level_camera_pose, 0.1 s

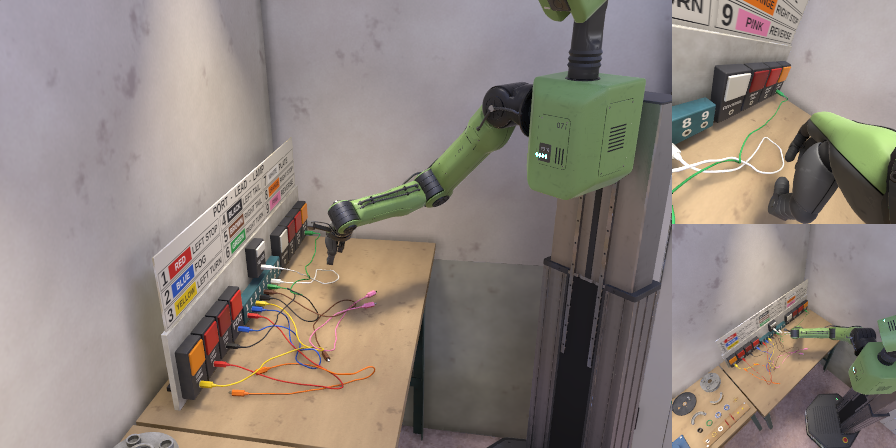R -52 766 1570, -17 98 9, 2 -9 100, 13, tips 17 27 106, 17 67 108, 6 43 74, -10 40 66. Base. Camera 877, -2 39 92, 100 4 0
R487691642483598509502491600013t500500500i500500500m500500500r500500500 B500500500

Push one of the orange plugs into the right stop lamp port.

R487692642483598509502491600013 B490500512
